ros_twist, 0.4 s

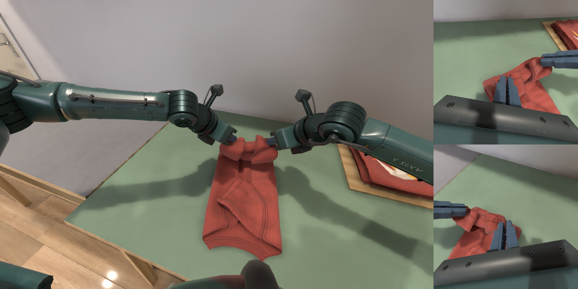R 546 -64 122, 58 42 -70, 59 -81 1, 5. L 538 59 123, 56 -44 -70, -60 -80 1, 4. Base. Head 11 39. Camera 113 17 440, 76 15 -63, 20 -98 0

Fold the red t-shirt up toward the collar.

right_twist: {linear: {x: 0.000, y: 0.000, z: 0.021}, angular: {x: 0.00, y: 0.00, z: 0.00}}
right_gripper: {position: 0.000}
left_twist: {linear: {x: 0.000, y: 0.000, z: 0.020}, angular: {x: 0.00, y: 0.00, z: 0.00}}
left_gripper: {position: 0.000}
cmd_vel: {linear: {x: 0.000, y: 0.000}, angular: {z: 0.000}}
head: {pan: 0.00, tilt: 0.00}
